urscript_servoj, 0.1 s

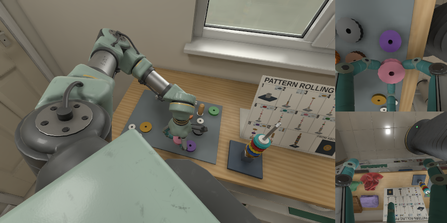R joints -13 128 21 106 -85 101 84, 385 -400 465, 0 0 -100, 0 100 0, 142, tips 0 -82 147, 71 41 147, -71 41 147. L joints 74 58 -113 126 -143 79 -62, 333 271 61, 0 -1 -100, -45 -89 1, 50, tips 0 34 137, 28 -16 136, -28 -16 136. Torso joints 448. Base. Head 48 52. Camera 74 56 696, 40 45 -79, 74 -67 0
servoj([-0.2277, 2.2269, 0.3693, 1.8527, -1.4842, 1.7689, 1.4728]) # right
rq_move(0) # right
set_thumb([0.000, -0.082, 0.147]) # right
set_index([0.071, 0.041, 0.147]) # right
set_middle([-0.071, 0.041, 0.147]) # right
servoj([1.2847, 1.0071, -1.9678, 2.2002, -2.4967, 1.3725, -1.0867]) # left
rq_move(166) # left
set_thumb([0.000, 0.034, 0.137]) # left
set_index([0.028, -0.016, 0.136]) # left
set_middle([-0.028, -0.016, 0.136]) # left
set_torso([0.448])
set_base([0.000, 0.000, 0.0000])
set_head([0.8394, 0.9160])

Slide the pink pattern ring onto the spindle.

servoj([-0.2288, 2.2271, 0.3695, 1.8518, -1.4842, 1.7685, 1.4724]) # right
servoj([1.4111, 0.9370, -1.9102, 2.2422, -2.3863, 1.5029, -1.0941]) # left
rq_move(193) # left
set_thumb([0.000, 0.029, 0.137]) # left
set_index([0.022, -0.013, 0.135]) # left
set_middle([-0.022, -0.013, 0.134]) # left
set_base([0.000, 0.000, -0.0002])
